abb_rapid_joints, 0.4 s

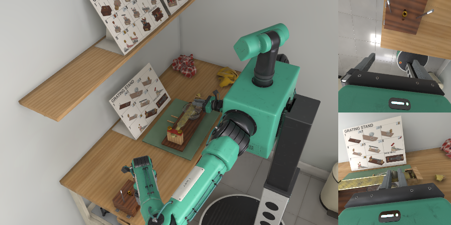R joints -22 16 0 105 2 -2 13, 515 -326 113, 98 6 -17, 6 -100 0, 18. L joints 31 82 -58 126 68 -74 46, 379 406 201, -1 0 -100, 1 -100 0, 110. Torso joints 841. Base. Camera -179 1010 1483, 40 -60 -69, -86 -51 -6
T_ROB_R: MoveAbsJ [-21.9,16.1,0.0,104.9,2.2,-2.3,12.8], vmax, fine, tool0;
T_ROB_R: g_MoveTo 18.0;
T_ROB_L: MoveAbsJ [31.5,81.6,-58.3,126.2,68.2,-73.7,45.8], vmax, fine, tool0;
T_ROB_L: g_MoveTo 110.0;
Set_torso [841.1];
Set_base [0.0,0.0,0.0];

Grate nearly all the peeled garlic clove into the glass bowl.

T_ROB_R: MoveAbsJ [-22.0,16.1,0.0,104.9,2.2,-2.5,12.8], vmax, fine, tool0;
T_ROB_R: g_MoveTo 36.0;
T_ROB_L: MoveAbsJ [31.5,81.7,-58.3,126.2,68.2,-73.7,45.8], vmax, fine, tool0;
Set_base [0.1,0.2,0.0];
